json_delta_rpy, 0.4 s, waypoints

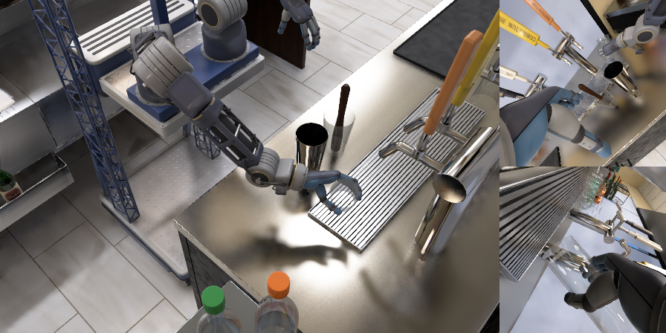R 880 -129 128, 91 -9 -40, 21 94 26, 43, tips 13 14 104, 18 72 105, 4 68 105, -11 69 102. L 532 82 316, 0 0 -100, -100 0 0, 81, tips 13 10 103, 18 -89 104, 3 -89 105, -11 -90 102. Camera 1178 -746 1059, -45 45 -77, 72 69 -2

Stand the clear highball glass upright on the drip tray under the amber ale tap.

{"right": {"position": {"x": 15.0, "y": 39.8, "z": -3.9}, "rotation": {"roll": -11.3, "pitch": -7.3, "yaw": 13.3}, "grip": 0.36, "thumb": {"thumb_x": 4.0, "thumb_y": 41.9, "thumb_z": -17.7}, "index": {"index_x": -0.7, "index_y": -23.4, "index_z": -2.2}, "middle": {"middle_x": 0.3, "middle_y": -16.0, "middle_z": -4.2}, "ring": {"ring_x": 0.9, "ring_y": -7.6, "ring_z": -0.9}}, "left": {"position": {"x": -0.4, "y": 0.1, "z": 0.0}, "rotation": {"roll": 0.0, "pitch": -0.1, "yaw": 0.0}}}
